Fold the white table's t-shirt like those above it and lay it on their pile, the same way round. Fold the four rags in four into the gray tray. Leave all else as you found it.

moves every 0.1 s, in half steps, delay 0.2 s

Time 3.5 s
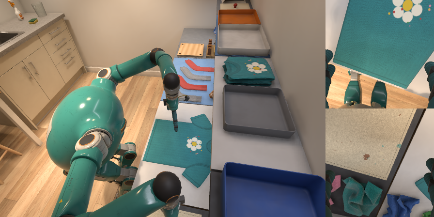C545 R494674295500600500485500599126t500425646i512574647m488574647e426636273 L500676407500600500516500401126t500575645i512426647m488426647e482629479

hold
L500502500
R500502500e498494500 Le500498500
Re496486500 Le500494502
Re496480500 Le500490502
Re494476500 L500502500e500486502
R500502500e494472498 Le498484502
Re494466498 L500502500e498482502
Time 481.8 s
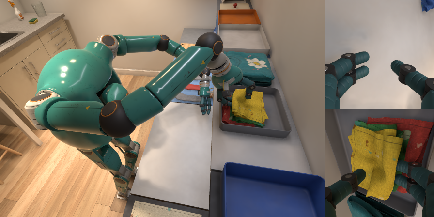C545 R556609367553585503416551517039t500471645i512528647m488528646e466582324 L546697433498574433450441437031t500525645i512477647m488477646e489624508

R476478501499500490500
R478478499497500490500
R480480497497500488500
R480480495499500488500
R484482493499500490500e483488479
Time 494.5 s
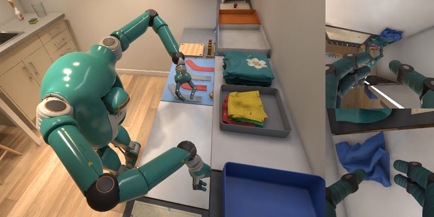C545 R535695327542589481413546517039t500471645i512527647m488528646e452621295 L519663429515550415598500518026t500522645i512479646m488479647e473595532

R502496500e507520484 L500496500e496514508
R500502498e507518488 L500502500e496516506
R500502500e504512494 Le496512502
Re504506498
hold
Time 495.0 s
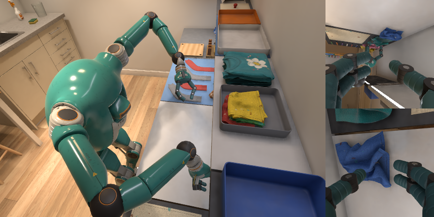C545 R535696327543588481413546517039t500471645i512527647m488528646e454627290 L519663429515550415598500518026t500522645i512479646m488479647e473599534

hold
hold
R502506494500500504500
R505510490502500506500
R509514484504500508500
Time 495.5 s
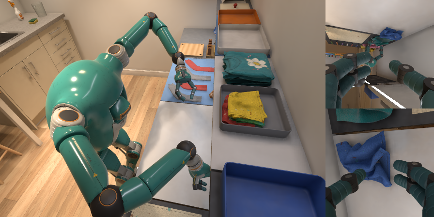C545 R535695327543588481413546517039t500471645i512527647m488528646e455627289 L519663429515550415598500518026t500522645i512479646m488479647e472600534

R511520481505500512500
R515522479507500516500
R515524477509500517500
R515526477509500517500
R515528479507498518500
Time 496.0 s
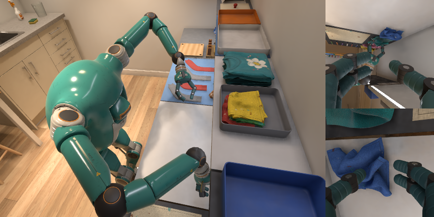C545 R538701321531594486408533520039t500471645i512527647m488528646e457629292 L519663429515550415598500518026t500522645i512479646m488479647e472600534

R517526481507498520500
R517524483509498521500
R513524485511500521500
R511522489511500519500
R508516492507500514500
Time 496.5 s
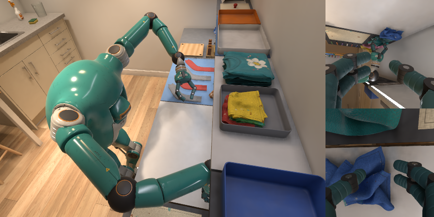C545 R542707317515599493403516520039t500471645i512527647m488528646e463632297 L519663429515550415598500518026t500522645i512479646m488479647e472600534

R506512494503500510500
R502506496502500504500
R500502498
hold
hold
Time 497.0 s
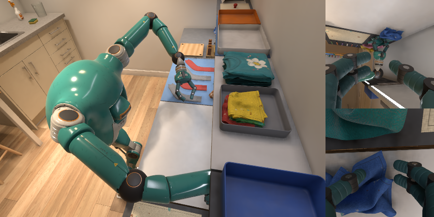C545 R543710315505600499402505521039t500471645i512527647m488528646e468635304 L519663429515550415598500518026t500522645i512479646m488479647e472600534

R500504500
R500506500500500502500
R502510500
R502512500502500504500
R502516498502500504500
R502516498500500504500
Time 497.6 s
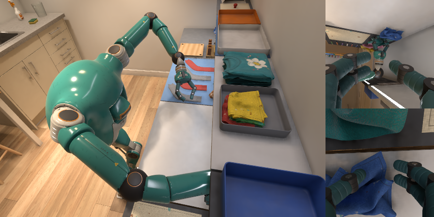C545 R543711315504600499402504521039t500471645i512527647m488528646e469636305 L519663429515550415598500518026t500522645i512479646m488479647e472600534

R502516498500500504500
R502514500
R500510500500500502500
R500506498
R500506500
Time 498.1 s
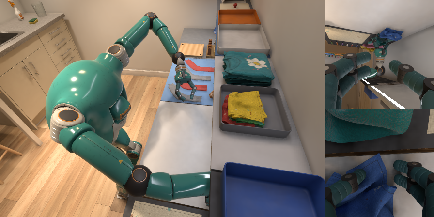C545 R544715315500600500402500521039t500471645i512527647m488528646e471639310 L519663429515550415598500518026t500522645i512479646m488479647e472600534

Rm500499500
Ri500501500
hold
hold
R500506500t500499501
R500508500
Rm500499501
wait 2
Rt500505500i500495500m500495500
hold
Rt500505500m500495500
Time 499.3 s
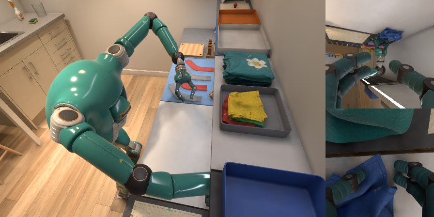C545 R544715315500600499402500521039t500472646i512528646m488528647e471639310 L519663429515550415598500518026t500522645i512479646m488479647e472600534

Rt500505500i500495500m500495500
Rt500505500i500495500m500495500
Rt500505500m500495500
Rt500505500i500495500m500495500
Rt500505500i500495500m500495500
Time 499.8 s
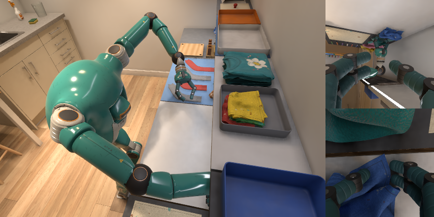C545 R544715315500600499402500521026t500478645i512521646m488523646e471639310 L519663429515550415598500518026t500522645i512479646m488479647e472600534

Rt500504500i500495500m500495500
Rt500504500i500495500m500495500
Rt500504500i500495500m500495500
Ri500495500m500496500
Rt500504500i500495500m500496500
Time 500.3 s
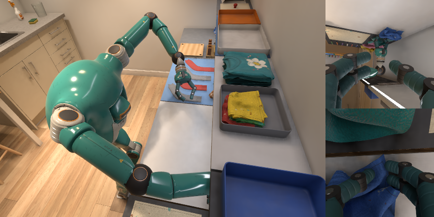C545 R544715315500600499402500521013t500485645i512514646m488516646e471639310 L519663429515550415598500518026t500522645i512479646m488479647e472600534

Ri500495500m500496500
Rt500503501i500495500m500496500
Rt500503501i500495500m500496500
Rt500503501i500495500m500496500
Rt500504500i500495500m500495500
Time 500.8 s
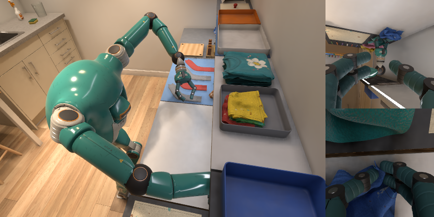C545 R544715315500600499402500521002t500490645i512508647m488511646e471639310 L519663429515550415598500518026t500522645i512479646m488479647e472600534

Rt500499500i500494500m500495500
Rm500494500
Ri500495499m500493500
Rt500502500i500497499m500498499
Rt500513494i500489494m500491495
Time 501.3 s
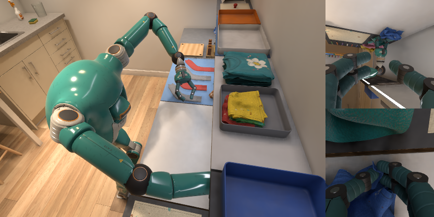C545 R544715315500600499402500521000t500490646i512503648m488506648e471639310 L519663429515550415598500518026t500522645i512479646m488479647e472600534

Rt500524487i500481489m500483490
Rt500530481i500475485m500476486
hold
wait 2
R496500502500500498500
R492492506500500494500
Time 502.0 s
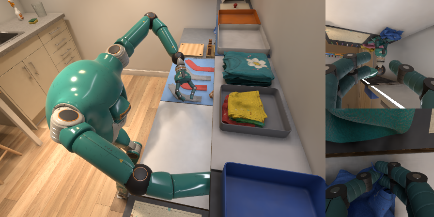C545 R544715315500600499402500521000t500492645i512502647m488504646e471639310 L519663429515550415598500518026t500522645i512479646m488479647e472600534

R489478509499500488500m500478487
R485466515499500482500
R481462521501500482500
R475462525501500484500e463472454
R472464528501498484500e464472460
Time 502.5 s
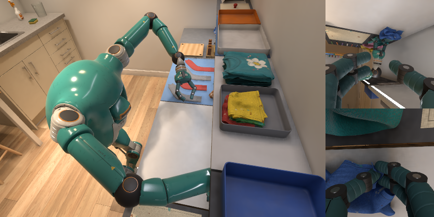C545 R541709318512599499403512520000t500492645i512502647m488504646e463635299 L519663429515550415598500518026t500522645i512479646m488479647e472600534

R470466530501498486500e466476466
R468472534503498488500e470482470
R470470536503498486500
R470470534503500486500
R472466534503500486500
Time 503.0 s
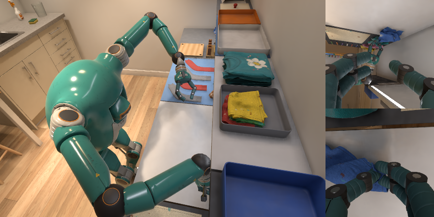C545 R534701326524597500405524519000t500492645i512502647m488504646e456629291 L519663429515550415598500518026t500522645i512479646m488479647e472600534

R474468535503498488500
R478466535503498490500
R480468533
R482466533502500498500
R482466535
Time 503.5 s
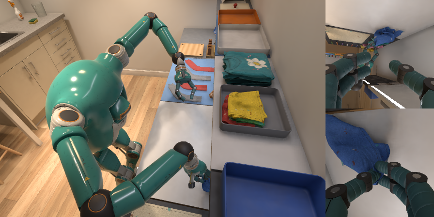C545 R527691336535593502408534519000t500492645i512502647m488504646e450625286 L519663429515550415598500518026t500522645i512479646m488479647e472600534

R482464537504498500500
R484464537
R486464535504498500500
R486464537
R486462537502498498500
